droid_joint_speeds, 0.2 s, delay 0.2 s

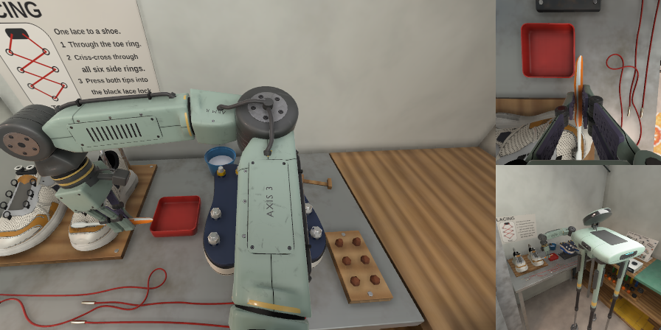R joints 4 112 -85 107 113 -99 5, 515 323 95, 5 -19 -98, -99 -16 -1, 11. Torso joints 600. Base. Head 6 40. Camera 241 9 519, 76 8 -64, 10 -99 0

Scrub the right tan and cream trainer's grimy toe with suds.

[0.00, -0.02, 0.00, 0.00, -0.07, -0.13, -0.36, 1.00, 0.000, 0.000, 0.000, 0.00, 0.00, 0.00]
